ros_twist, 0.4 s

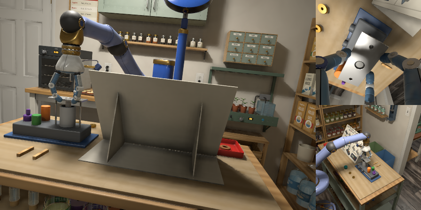R 619 45 162, 0 0 -100, 92 39 0, 55, tips 0 -45 147, 25 18 145, -24 18 145. Base. Camera 1144 658 313, -87 -45 -18, -47 88 11

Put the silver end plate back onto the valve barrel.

twist: {linear: {x: 0.000, y: 0.000, z: -0.025}, angular: {x: 0.00, y: 0.00, z: 0.00}}
gripper: {position: 0.039}
thumb: {thumb_x: 0.000, thumb_y: 0.000, thumb_z: 0.000}
index: {index_x: 0.000, index_y: 0.000, index_z: 0.000}
middle: {middle_x: 0.000, middle_y: 0.000, middle_z: 0.000}
cmd_vel: {linear: {x: 0.000, y: 0.000}, angular: {z: 0.000}}
